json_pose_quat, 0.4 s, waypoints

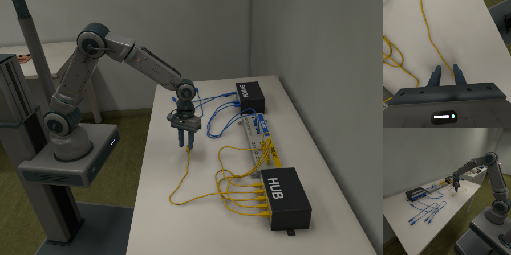R 552 18 67, -5 -16 -99, -95 32 -1, 30. Base. Camera 847 -992 816, -21 81 -54, 98 20 -8
{"arm": {"position": [0.552, 0.018, 0.067], "rotation": [0.066, 0.581, -0.810, 0.052], "gripper": 0.030}, "base": [0.000, 0.000, 0.000]}

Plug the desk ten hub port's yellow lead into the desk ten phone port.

{"arm": {"position": [0.553, 0.028, 0.065], "rotation": [0.135, 0.357, -0.922, 0.058]}}
